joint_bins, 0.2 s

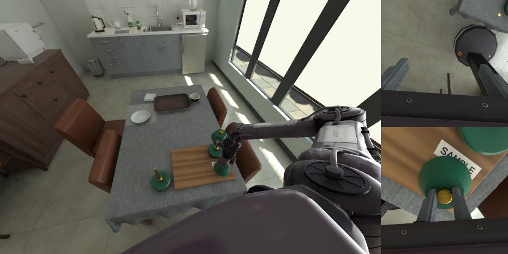R joints 60 74 -101 105 -52 -18 93, 338 -357 93, 0 0 -100, 39 -92 0, 23. L joints 24 145 -7 119 -84 55 106, 292 414 578, 0 0 -100, 0 -100 0, 110. Torso joints 852. Base. Head -26 49. Camera 125 -35 808, 59 -29 -75, -43 -90 0

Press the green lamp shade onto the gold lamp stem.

138 130 132 154 107 119 117 0 128 128 128 128 128 128 128 255 128 128 128 128 128 128
